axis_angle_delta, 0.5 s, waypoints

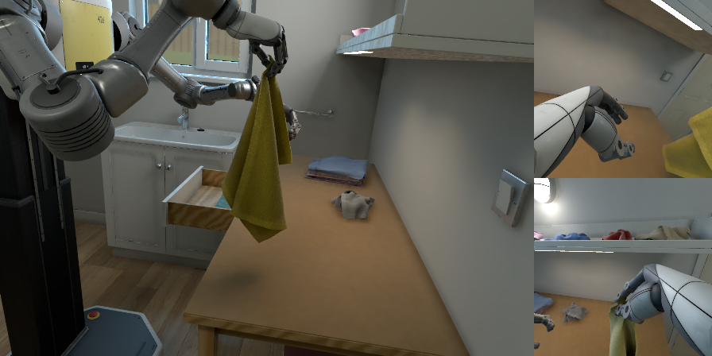R 626 -90 1332, 17 60 -78, 98 -10 14, 0, tips 18 45 134, 27 57 136, 4 53 136, -11 46 129. L 636 216 1121, 7 -81 -58, -100 -8 0, 43, tips 14 -21 134, 24 -80 135, 6 -80 135, -12 -81 131. Base. Camera 729 -947 1363, -10 94 -33, 99 14 8

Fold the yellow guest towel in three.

right position: 0.0 0.0 0.0; thumb: 0.4 3.3 -1.8; index: -0.7 -2.1 -1.0; middle: 0.2 -1.2 -0.7; ring: 0.0 0.0 0.0
left position: 0.0 0.0 0.0; rotation: 0.83 0.56 -0.01 0.1; gripper: 4.3; thumb: 0.0 0.0 0.0; index: 0.0 0.0 0.0; middle: 0.0 0.0 -0.1; ring: 0.0 0.0 0.0
base: 0.0 0.0 0.0
